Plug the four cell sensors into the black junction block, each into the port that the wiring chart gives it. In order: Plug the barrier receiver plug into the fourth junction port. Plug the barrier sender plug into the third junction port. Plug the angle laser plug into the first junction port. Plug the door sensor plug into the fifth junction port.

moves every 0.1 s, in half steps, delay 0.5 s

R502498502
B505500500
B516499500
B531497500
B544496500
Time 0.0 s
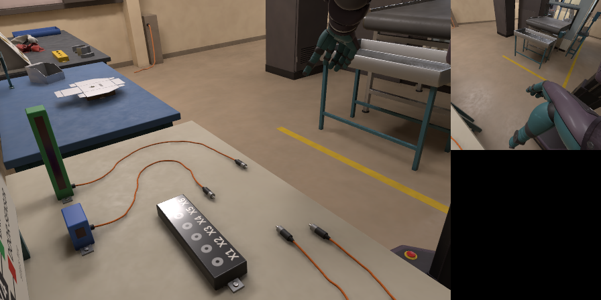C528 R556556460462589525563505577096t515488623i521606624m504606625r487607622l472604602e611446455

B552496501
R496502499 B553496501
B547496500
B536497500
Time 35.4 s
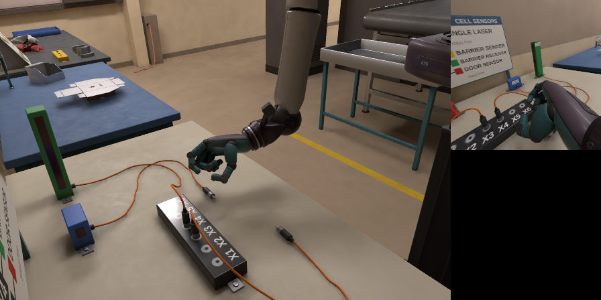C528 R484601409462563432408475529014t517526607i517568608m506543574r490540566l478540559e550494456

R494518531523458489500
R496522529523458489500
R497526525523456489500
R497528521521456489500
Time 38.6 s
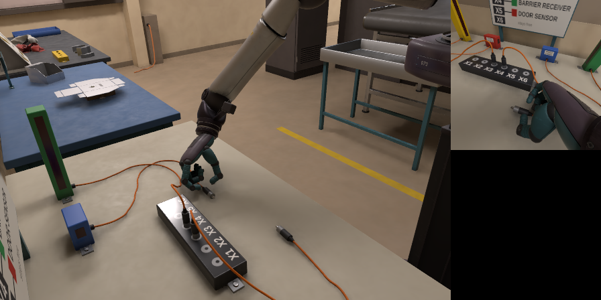C528 R483619424527587459416500446014t517526607i517568608m506543574r490540566l478540559e547508449

hold
hold
R504502499
Rt499500500
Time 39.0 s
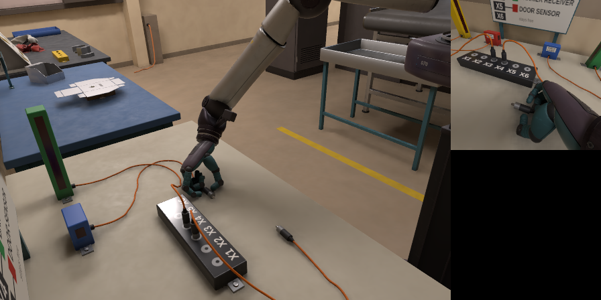C528 R484623424527587459416500445014t517526607i517568608m506543574r490540566l478540559e547513449

Rt500505500i501495500
hold
Ri501495500
Ri500495500
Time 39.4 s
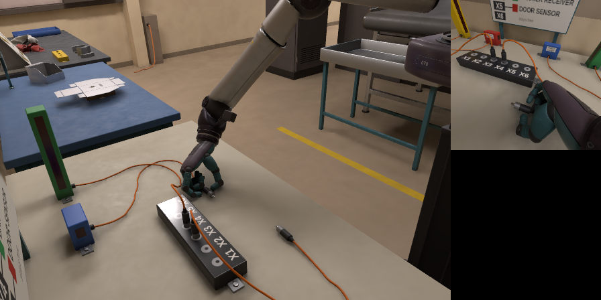C528 R483623424527587459416500445014t518526607i517568608m506543574r490540566l478540559e547514449

Ri500495500
Rt499502500i500495500
Rt499503500i500495500
Rt500503498i501497498
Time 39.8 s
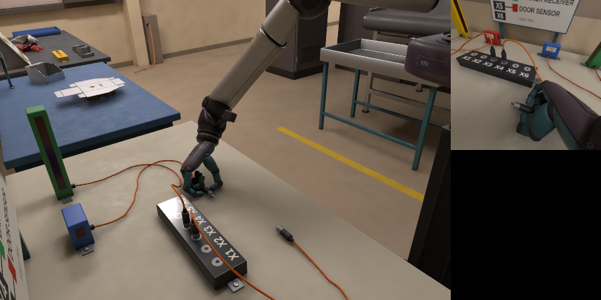C528 R484624424527587459416500445008t518530606i518563608m506543574r490540566l478540559e547513449

Rt501511494i502490493m500500498r500500498l501500499
Rt502519489i504483488m500500497r500500497l501500497
R504498499t502520489i504482488m500500497
R504486497t501517492i503484492m500500497r500500497
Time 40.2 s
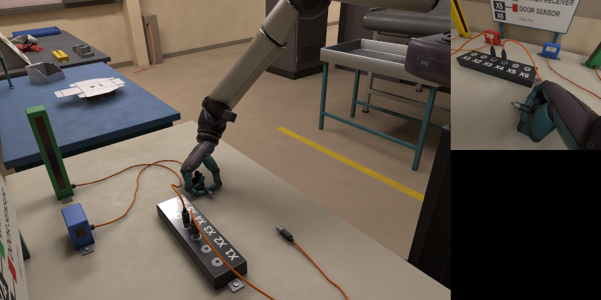C528 R484624424527587459416500445005t518531607i518559608m506543574r490540566l478540559e547513449

R505470493501498504500t501514493i503486493m500500497r500500497l500500498
R506454487503494510500t501510496i502490495m500500497l500500498
R511446478506490517500t501508496i502491495m500500497r500500497l500501498e506432497
R516448470512484527500m500500497l500501498
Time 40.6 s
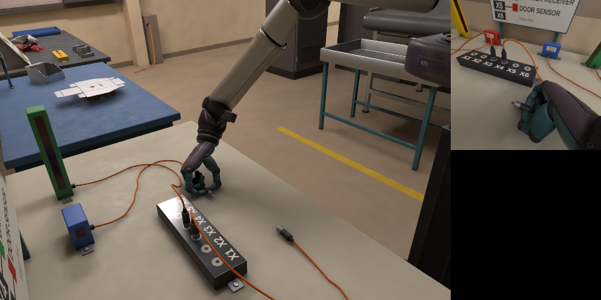C528 R484624424527587459416500445001t518534605i519557606m506543571r490540564l479540557e547514449

R521450461512482533500m500500497r500501497l500501498
R524456454515478536500
R526460450515478538500m500501498r500501498l500501498
R525464448515478538500
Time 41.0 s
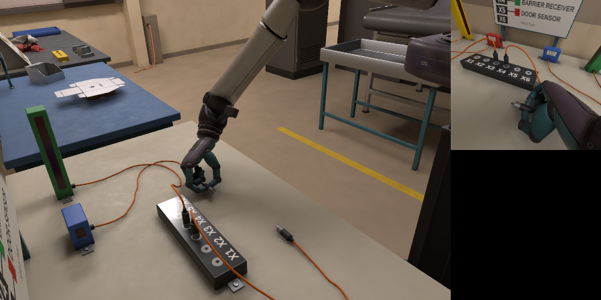C528 R484618422524589461418497443002t518534606i519557608m507544568r490540560l479540554e547506448

R525468448515478538500
R525472448513478539500m500501499r499501499
R527474446513478539500
R525478444513478539500e509476509
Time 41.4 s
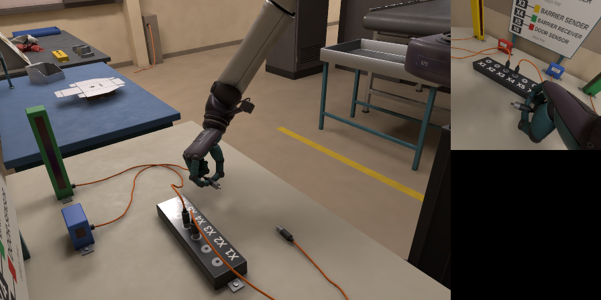C528 R487611416511594469426487435002t518534606i519558608m507544565r490541558l478541552e549496448

R525480444515478538500r500502499e508480503
R524482442515478538500
R524484442513478539500
R522486440513476539500
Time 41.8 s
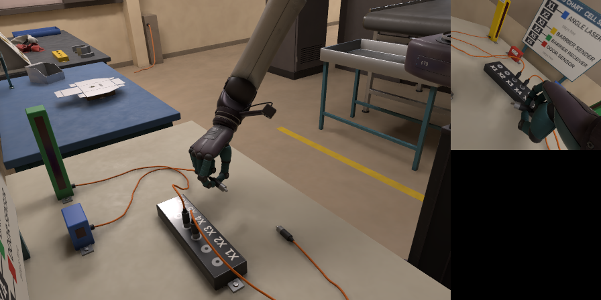C528 R490606408492597478439478424002t518534606i519558608m507545563r490541557l478542551e551487448

R520488441513476539500
R519492443513476539500
R519494443511476539500
R516496441511476539500
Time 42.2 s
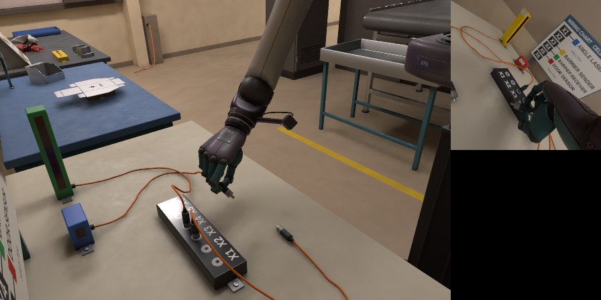C528 R494602397470594484457472414003t518534606i519558608m507545563r490543556l478542551e553482448

R514496442511478539500
R510498440513478539500
R508500440516480540500t502509496
R504504441518480540500
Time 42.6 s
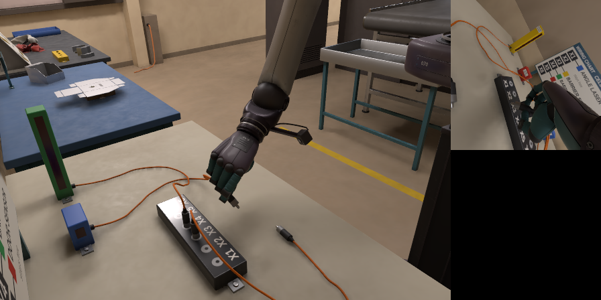C528 R496601387451586485477471407003t518534606i519558608m507545563r490543556l478542551e553481440

R500506441519480538500
R492510443519480538500
R485512446519482538500
R477516453519482536500
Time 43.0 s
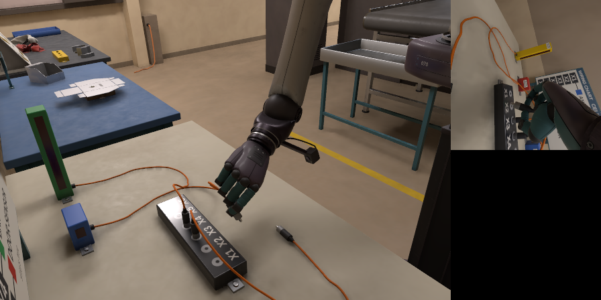C528 R497600377437576484493474404003t518534606i519558608m507545563r490543556l478542551e552483433

R475516463516484532500
R476514475513486524500
R482510484508490517500
R489506493
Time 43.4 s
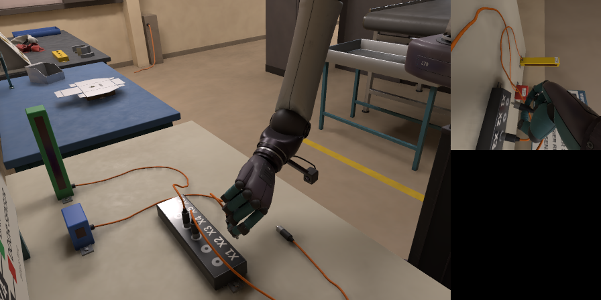C528 R496601367423561483510486401003t519534606i519558608m507545563r490543556l478542551e553486422

R494502499501498504500
Rt500510495i501489494
hold
hold
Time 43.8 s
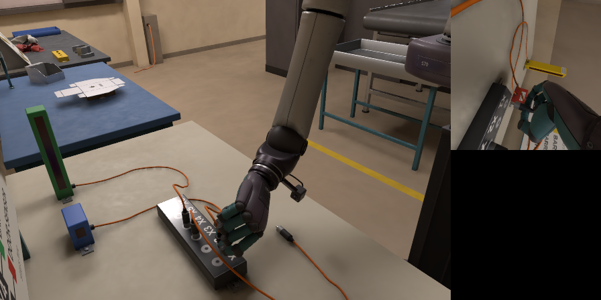C528 R491604360414548481521499402003t519534606i519558608m507545563r490543556l478542551e553493413

hold
hold
hold
R501500504
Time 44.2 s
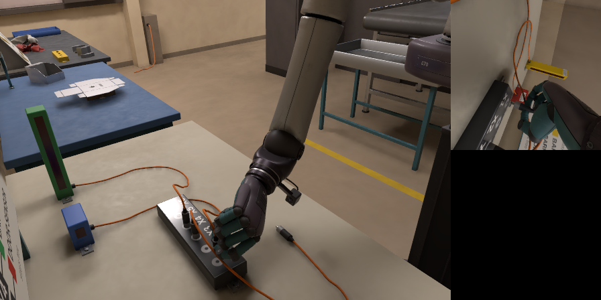C528 R490604360414546480522500403003t518534606i518557608m507545563r490543556l478542551e553494413

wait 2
R502498502
hold
R502498502500500502500
R500500502501500508500
R500504502502500512500
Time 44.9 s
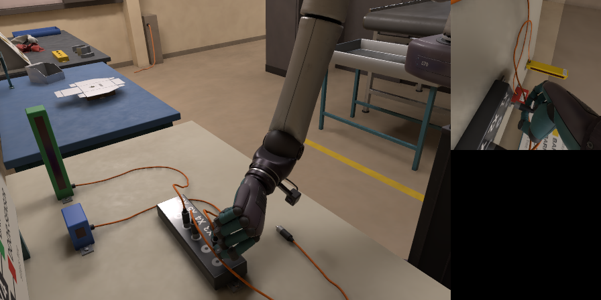C528 R490604360414546480522500402003t518534606i518557608m507545563r490543556l478542551e553494413

R500506502
R500508502499500506500
R500510502
R501512504500500500500
R501510504498500498500
R503510504497500494500
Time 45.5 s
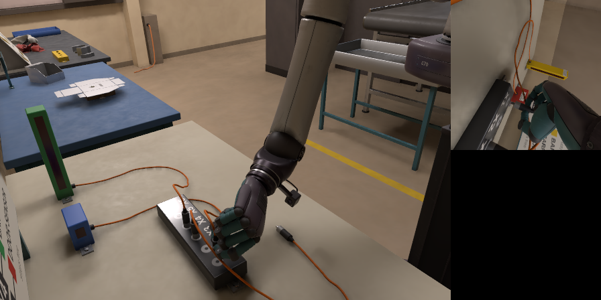C528 R489605360412543480522501403003t518534606i518557608m507545563r490543556l478542551e552496412

R503512504495500495500t501511495i503488494
R503514504493500495500t501514493i503486492
R501518506492500497500t502516491i501484490
R501520510492500497500t503517491i498482488
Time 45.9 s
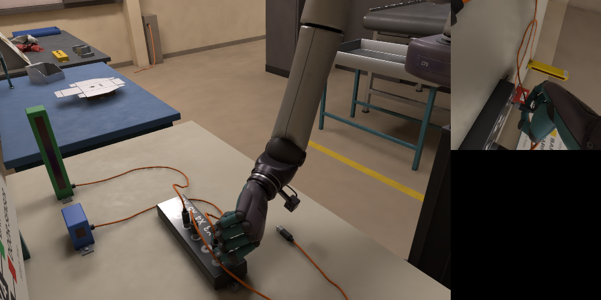C528 R489606360411542480522501403003t518534606i518557608m507545563r490543556l478542551e552498412

R501518508t505519490i503480487
R503518506496500499500t505520488i504478485
R503518504
R503518506t506520489
